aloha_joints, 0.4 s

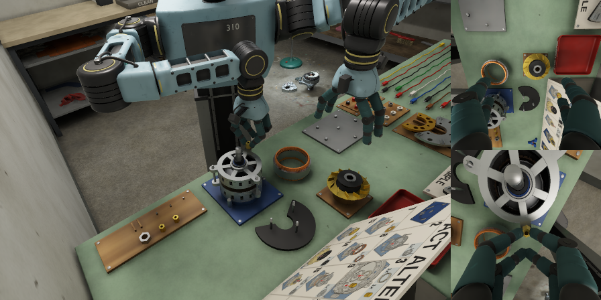R joints 91 10 -90 112 -89 90 51, 313 48 123, 0 0 -100, -63 -78 0, 6, tips 19 -10 130, 19 12 130, -19 4 128, -19 -5 129. L joints 126 59 -113 114 -70 91 80, 423 242 220, 0 0 -100, 87 49 0, 110, tips 19 63 131, 19 -63 131, -19 -63 131, -19 63 132. Torso joints 701. Base. Camera 917 -51 611, -76 3 -65, 11 99 -9
[2.208, 1.035, -1.972, 1.985, -1.227, 1.591, 1.405, 0.98, 0.019, 0.063, 0.131, 0.019, -0.063, 0.131, -0.019, -0.063, 0.131, -0.019, 0.063, 0.132, 1.595, 0.181, -1.571, 1.957, -1.549, 1.562, 0.882, 0.05, 0.019, -0.010, 0.130, 0.019, 0.012, 0.130, -0.019, 0.004, 0.128, -0.019, -0.005, 0.129, 0.701, 0.000, 0.000, 0.000]

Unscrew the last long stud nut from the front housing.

[2.206, 1.032, -1.973, 1.982, -1.227, 1.590, 1.403, 0.98, 0.019, 0.064, 0.131, 0.019, -0.064, 0.131, -0.019, -0.064, 0.131, -0.019, 0.063, 0.132, 1.586, 0.255, -1.562, 2.024, -1.550, 1.576, -0.261, 0.00, 0.019, 0.014, 0.115, 0.019, -0.025, 0.104, -0.019, -0.028, 0.103, -0.019, 0.027, 0.104, 0.701, 0.000, 0.000, 0.000]
